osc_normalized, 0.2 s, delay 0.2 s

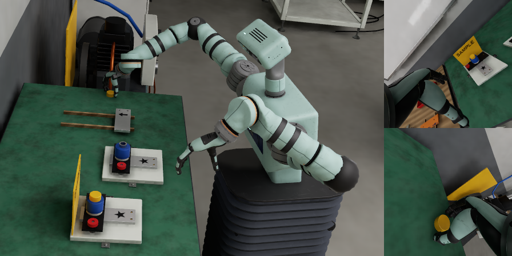R 536 -544 18, 0 0 -100, 50 -87 0, 49, tips 13 9 105, 17 71 106, 4 70 105. L 438 398 292, 0 0 -100, -100 0 0, 81, tips 13 10 103, 18 -89 104, 3 -90 105. Base. Camera 844 1564 1121, -27 -82 -50, -96 23 13

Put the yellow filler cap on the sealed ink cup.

[-0.002, 0.002, -0.001, 0.000, 0.000, 0.000, -0.18, 0.000, -0.005, 0.000, 0.001, 0.000, 0.000, -0.002, -0.008, 0.000, 0.000, 0.000, 0.000, 0.000, 0.000, 0.000, -1.00, 0.000, 0.000, 0.000, 0.000, 0.000, 0.000, 0.000, 0.000, 0.000, 0.000, 0.000, 0.000]
